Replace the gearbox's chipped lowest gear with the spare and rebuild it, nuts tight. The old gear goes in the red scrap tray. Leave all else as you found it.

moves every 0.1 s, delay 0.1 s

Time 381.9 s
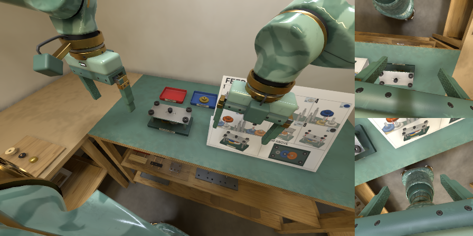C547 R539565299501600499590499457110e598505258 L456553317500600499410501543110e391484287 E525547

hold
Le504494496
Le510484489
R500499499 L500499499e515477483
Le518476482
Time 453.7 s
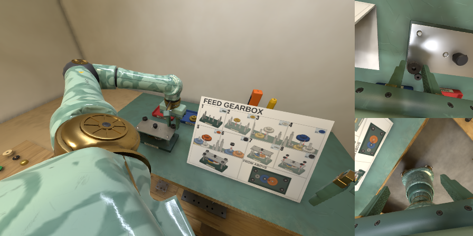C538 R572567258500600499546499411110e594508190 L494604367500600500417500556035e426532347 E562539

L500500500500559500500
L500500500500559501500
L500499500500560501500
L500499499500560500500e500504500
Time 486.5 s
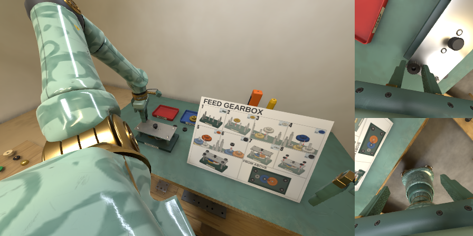C538 R572568258500600499546499411110e594508190 L457605383500600500474500403035e432498338 E562539

L500500500500559501500
L501500500499559500500
L500500499499559500500
L499500499500559500500
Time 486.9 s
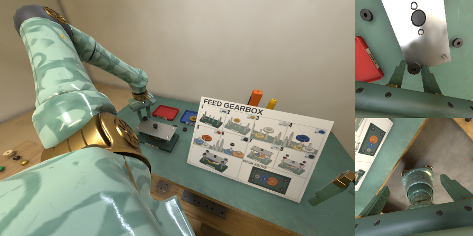C538 R572568258500600499546499411110e594508190 L457605383500600500408500460035e424504336 E562539

L500500500500559500500
L500499500500559501500e487516497
L500500500500559501500
L500500499500559500500
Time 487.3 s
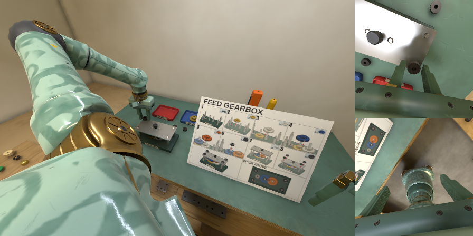C538 R572568258500600499546499411110e594508190 L457605383500600500411500546035e418511335 E562539

L499499499500559500500
L499499499500559501500
L500500500500560501500e492515498
L500500500499560501500
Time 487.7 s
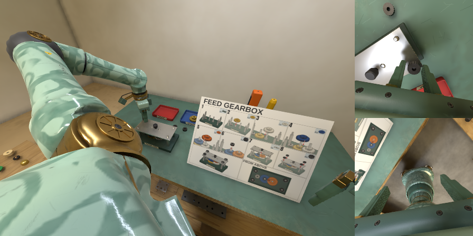C538 R572568258500600499546499411110e594508190 L457604383500600500470500595035e416514334 E562539

L500500500499559500500
L500500500500559500500
L500500499500559500500e493513497
L500499499500559500500
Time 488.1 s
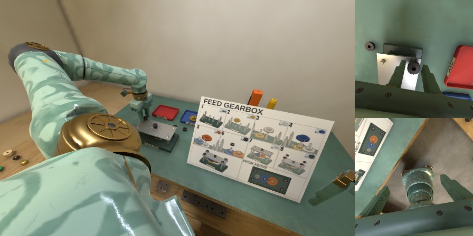C538 R572568258500600499546499411110e594508190 L457604383500600500556500583035e413519333 E562539

L500499500500559500500
L499500500500556500500
L499500500500539500500e497509499
L500500500500519500465
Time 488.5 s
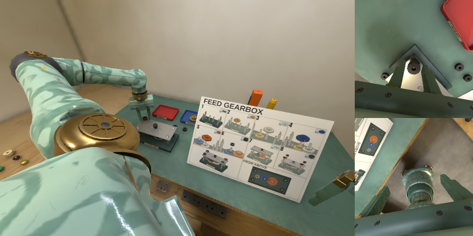C538 R572568258500600499546499411110e594508190 L457604383500600500600500510035e410525332 E562539

L500499500500507500500
hold
L500499499
hold
hold
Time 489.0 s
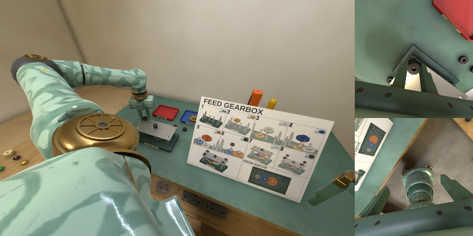C538 R572568258500600499546499411110e594508190 L457605383500600500600500503026e410526332 E562539

L500499499500477500500
L500499499500453500500
L500499499500445500500e503492501
L500499499500445500500
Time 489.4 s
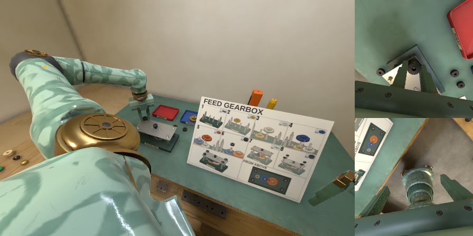C538 R572568258500600499546499411110e594508190 L457605383500600500589500547026e411523333 E562539

L500498499500445500500
L500498499501445500500
L500498499501445500500e505491502
L500498499500445500500
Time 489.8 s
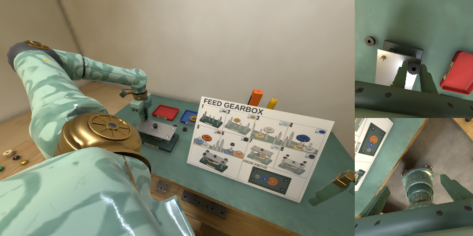C538 R572568258500600499546499411110e594508190 L457604383500600500526500597026e413519333 E562539

L500498499500444500500
L500498499501444500500
L500498499501445500500
L500497499501445500500e506489501
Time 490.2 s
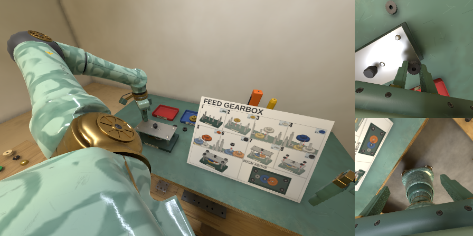C538 R572568258500600499546499411110e594508190 L457604383500600500445500584026e416514334 E562539

L500497499501445500500
L500497499501445500500
L500497499500445500500
L500497499500444500500
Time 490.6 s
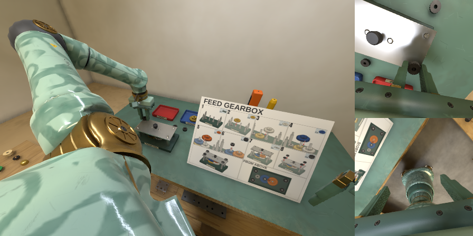C538 R572568258500600499546499411110e594508190 L457604383500600500401500516026e420509335 E562539

L500497499501444500500
L500497499501445500500e512487501
L500496499500445500500
L500496499500445499500
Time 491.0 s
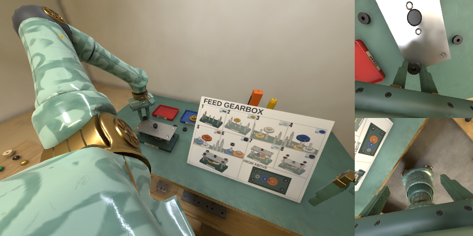C538 R572568258500600499546499411110e594508190 L457604382500600500422500438026e425503336 E562539

L499497500501445500500
L499499500501445500500
L500499500500445500500
L500499499500449499500
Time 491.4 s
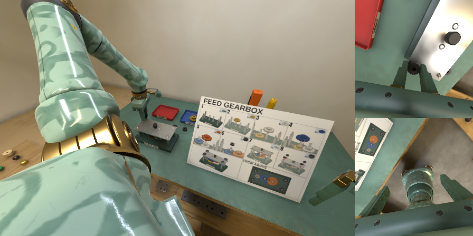C538 R572567258500600499546499411110e594508190 L457603383500600500505500400026e436495338 E562539

L500499500501468500500
hold
L499499499500499500500
hold
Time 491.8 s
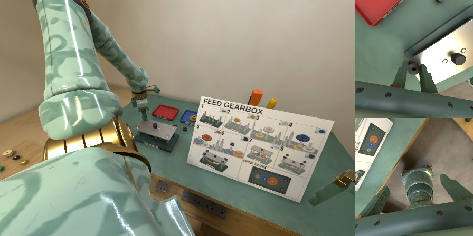C538 R572567258500600499546499411110e594508190 L457603383500600500533500405026e439493339 E562539

L499498499
L500491500
L500484501500504500500
L501485508500523500500
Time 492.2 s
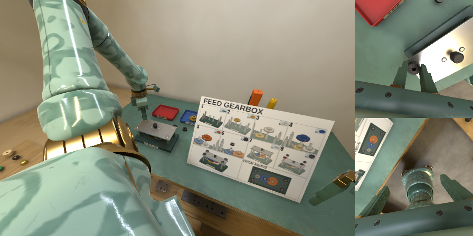C538 R572567258500600499546499411110e594508190 L457601383500600500532500405026e439492338 E562539

L502491516500544500500
L502502521499555500500
L502511523500557500500
L503517521500557500500
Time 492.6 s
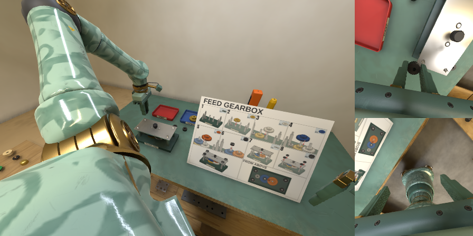C538 R572567258500600499546499411110e594508190 L458599390500600499466500406026e432498338 E562539

L502519519500557501500
L502521516501557501500
L502523513501557500500
L501525510500557500500
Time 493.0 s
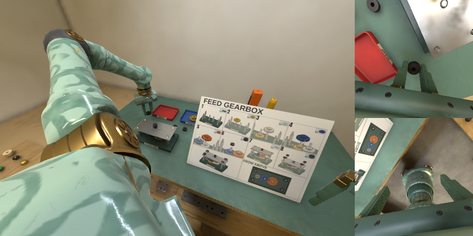C538 R572567258500600499546499411110e594508190 L459609398500600500403500474026e428517345 E562539

L501525507500557500500
L501526504500557500500
L500525502500553501500
L499519501501533501500
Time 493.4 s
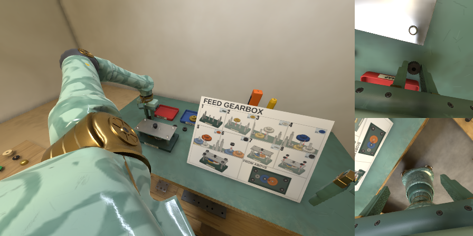C538 R572567258500600499546499411110e594508190 L459620401500600499412500547026e428525347 E562539

L499512500501512500500
L500507499
L500504499
L500502500
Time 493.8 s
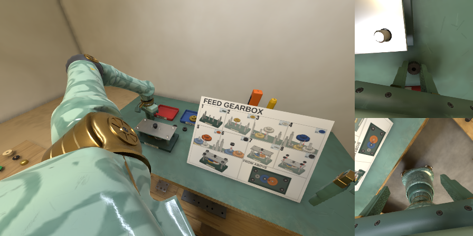C538 R572567258500600499546499411110e594508190 L459625401500600500423500563026e430529348 E562539

hold
hold
hold
L500499499500500500513
hold
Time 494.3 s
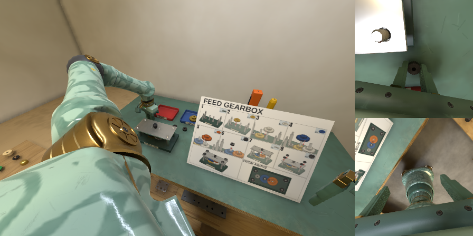C538 R572567258500600499546499411110e594508190 L459625401500600500422500563026e430529349 E562539

hold
hold
L499494500
L499485500
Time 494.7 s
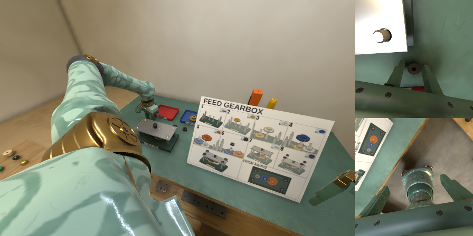C538 R572567258500600499546499411110e594508190 L459625401500600500423500563039e430529349 E562539

L500474498500498500500
L501466495500496500500
L504461489500494500500
L509461480500492500500
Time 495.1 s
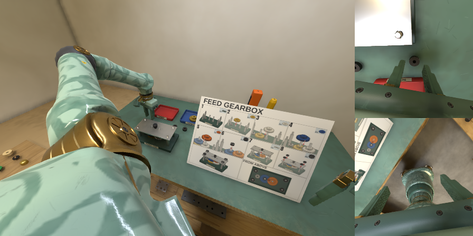C538 R572567258500600499546499411110e594508190 L460611398500600501419499559039e426520345 E562539

L512466470499491500500e489473483
L515474461499492500500
L517483457500492499500
L518489455500491499500
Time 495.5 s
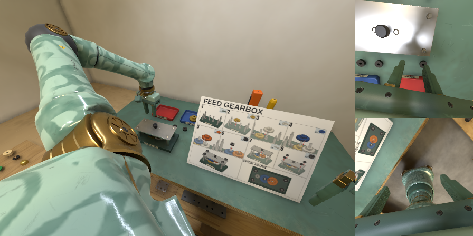C538 R572567258500600499546499411110e594508190 L465600386499600501413499550039e423511339 E562539

L517493457499492500500
L514496463499494500500
L510498475499496499500
L505499488499498499500
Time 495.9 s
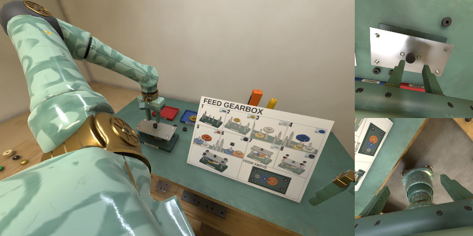C538 R572567258500600499546499411110e594508190 L472597369499600501408499540039e423502334 E562539

L501500497
hold
hold
hold
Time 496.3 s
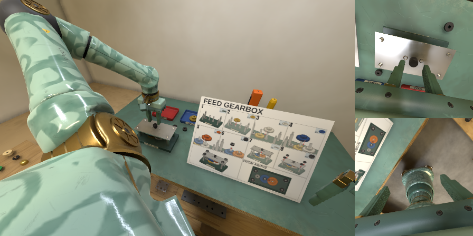C538 R572567258500600499546499411110e594508190 L472597367500600500408500539039e423501333 E562539

L500507499
L500514500e500510507
L500516500
L500514499
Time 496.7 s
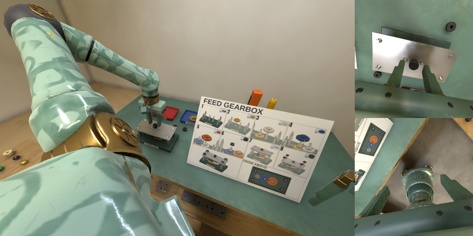C538 R572568258500600499546499411110e594508190 L472602367500600500408500539039e423504335 E562539

L500508499
hold
hold
L500500500500500500462
hold
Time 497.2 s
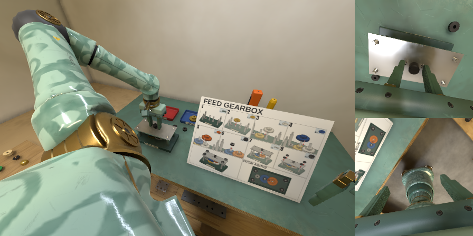C538 R572568258500600499546499411110e594508190 L472604367500600500408500539039e424505337 E562539

hold
hold
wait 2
L500493499
L500487499
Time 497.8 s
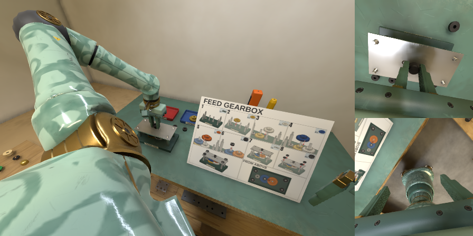C538 R572568258500600499546499411110e594508190 L473604367500600500408500539021e423505336 E562539

L500482500
L498478500
L488476505
L477476511
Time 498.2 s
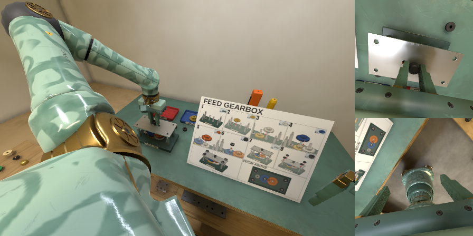C538 R572568258500600499546499411110e594508190 L472597367500600500408500539021e423501333 E562539

L464481518
L456487522e484502485
L451494524
L450500524
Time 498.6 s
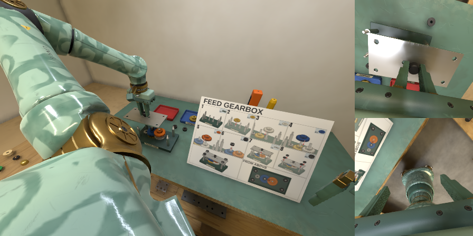C538 R572568258500600499546499411110e594508190 L456589376501600500408501539021e415500325 E562539

L451505524
L453511524
L455520522
L459528520
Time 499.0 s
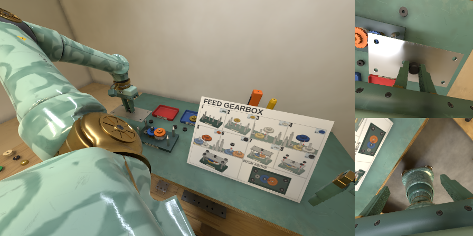C538 R572568258500600499546499411110e594508190 L438592386501600500408501539021e412505325 E562539

L467537516500500501500
L476544512
L485546508
L492543504
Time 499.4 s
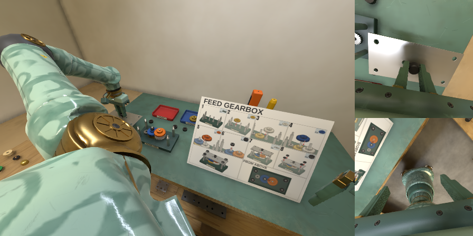C538 R572568258500600499546499411110e594508190 L423608393501600499408501539021e412516331 E562539

L497529501
L500515500
L501507499
L501504499
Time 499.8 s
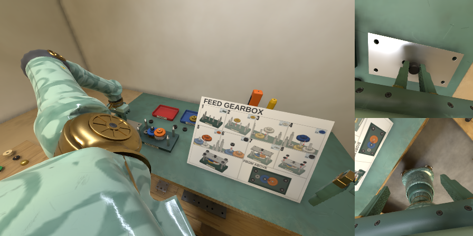C538 R572568258500600499546499411110e594508190 L421622394500600500408500539021e415524336 E562539

hold
L500500500
hold
hold
L500501500500500500517
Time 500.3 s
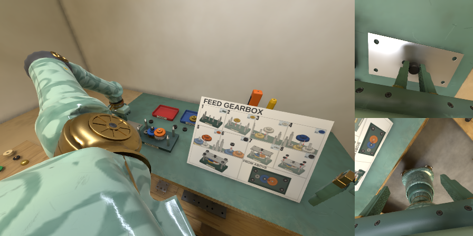C538 R572568258500600499546499411110e594508190 L421623394500600500408500539021e415524337 E562539

hold
hold
hold
L500497499
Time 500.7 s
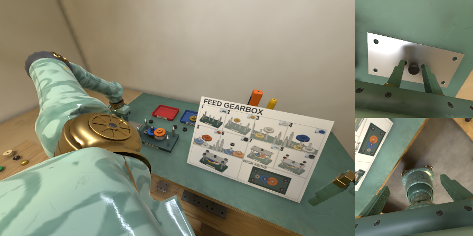C538 R572568258500600499546499411110e594508190 L421623394500600500408500539038e415524337 E562539

L500486499
L500474499500503500500
L506465496500514500500e490486485
L514464492500526500500e489487483
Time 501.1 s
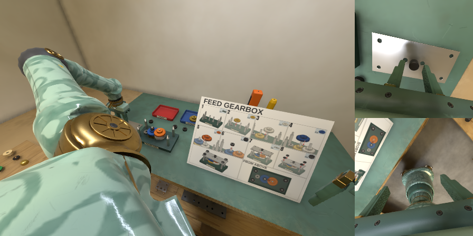C538 R572568258500600499546499411110e594508190 L421616394500600500410500543038e412520333 E562539

L525469487500533500500e491487484
L535476482499537500497e493489487
L541484479499538500500e495493491
L543491477500537500500e497497495
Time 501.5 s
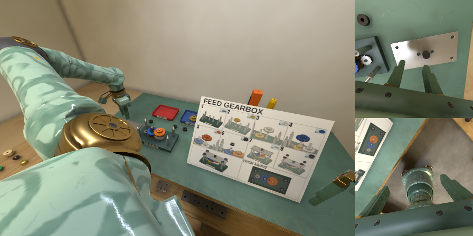C538 R572568258500600499546499411110e594508190 L431604389500600500437500577038e409516328 E562539

L545495477500537499500e499501499
L545497477499537499500e501504503
L544499477499537500500e503506507
L543500477499536500500e505508510
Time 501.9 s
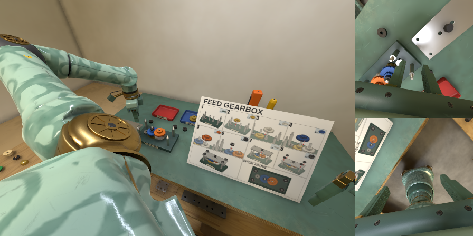C538 R572568258500600499546499411110e594508190 L450601379500600500488499599035e409515327 E562539

L538500480500531500500e505509510
L530500484500525500500
L516500491499514499500
L505500497499504499500
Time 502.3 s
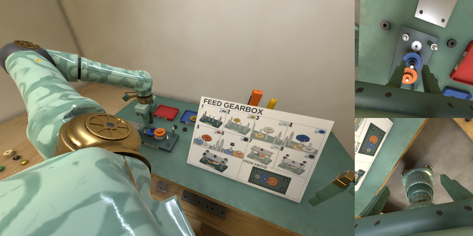C538 R572568258500600499546499411110e594508190 L467601369499600501538500593035e411519332 E562539

hold
hold
L500509499
L500517499
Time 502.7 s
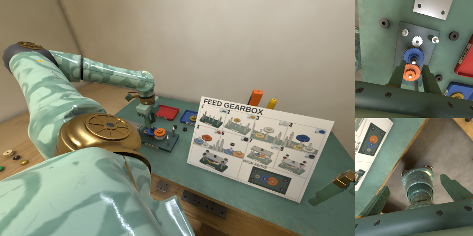C538 R572568258500600499546499411110e594508190 L468602369500600500539500592035e412519332 E562539

L500519500
L499516500
L499509500
hold
